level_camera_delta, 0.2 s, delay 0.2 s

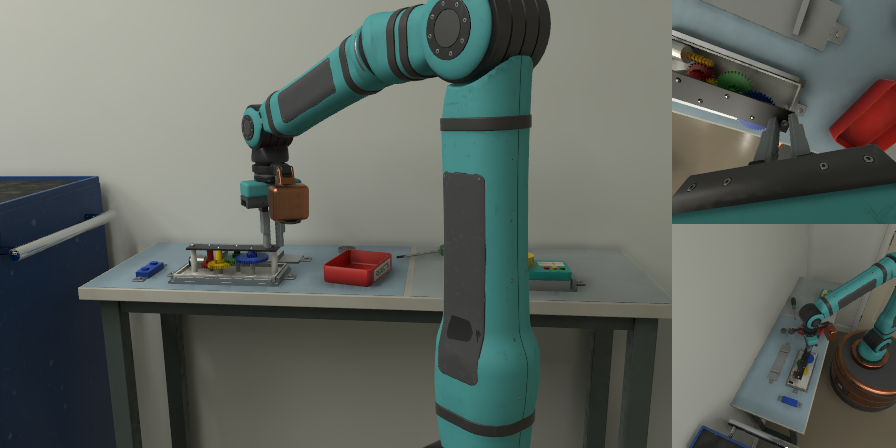R -131 302 1204, 0 100 0, 91 0 40, 15. Camera 379, -1 22 98, 100 2 0

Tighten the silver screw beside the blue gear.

R501500500500500500485
